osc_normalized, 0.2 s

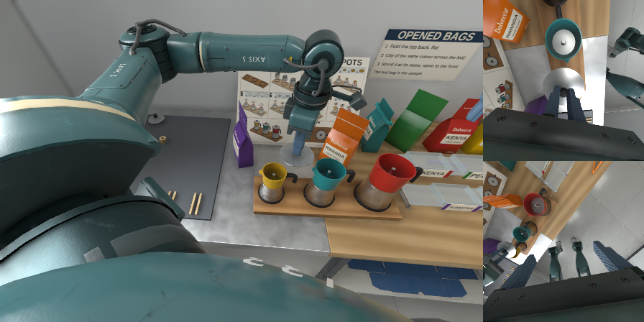R 477 -54 376, 0 0 -100, 0 -100 0, 110. L 442 223 191, 1 0 -100, -94 -33 -1, 15. Base. Head 45 47. Camera 86 57 537, 48 48 -73, 71 -71 0

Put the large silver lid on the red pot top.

[0.000, 0.000, 0.000, 0.000, 0.000, 0.000, -1.00, 0.167, -0.223, 0.042, 0.001, 0.004, 0.024, 1.00, 0.000, 0.000, 0.000, 0.000, 0.000]
